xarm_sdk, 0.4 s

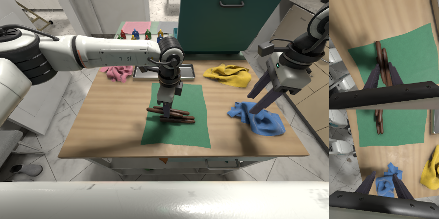R 415 -322 961, 0 0 -100, 96 -27 0, 63. L 437 -14 879, 0 0 -100, 97 -22 0, 32. Base. Head 0 55. Camera 142 0 1310, 57 0 -82, 0 -100 0
right.set_servo_cartesian([414.7, -321.6, 961.4, 179.8, 0.0, 74.1])
right.set_gripper_position(418)
left.set_servo_cartesian([437.0, -13.8, 878.6, -179.8, -0.2, 77.0])
left.set_gripper_position(214)
base.move(0.0, 0.0, 0.0)
head.move(-0.1, 55.1)

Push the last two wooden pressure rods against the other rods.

right.set_servo_cartesian([402.2, -318.9, 955.7, 179.8, 0.0, 56.9])
right.set_gripper_position(359)
left.set_servo_cartesian([425.1, -49.6, 878.2, -179.8, 0.1, 84.2])
left.set_gripper_position(150)
base.move(0.2, 0.0, 0.0)
